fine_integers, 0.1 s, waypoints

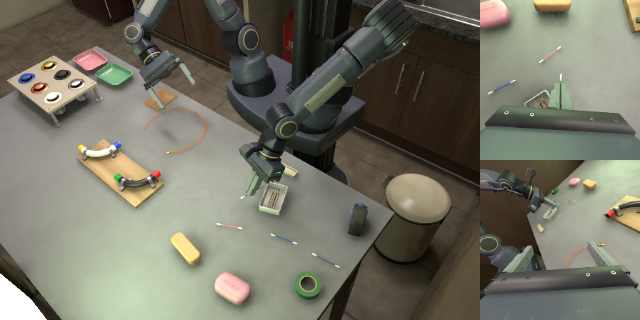R 413 -106 165, 7 86 -50, 85 -31 -43, 110. L 461 259 60, 46 -9 -89, -19 -98 0, 1. Camera 874 746 901, -41 -52 -75, -73 68 -7
41337,-10602,16504,-19131,-10159,-6786,11000,46120,25855,6045,29900,-2818,7358,117

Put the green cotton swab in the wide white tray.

41308,-10601,16466,-19127,-10169,-6797,11000,44293,27478,5801,30626,868,7593,17
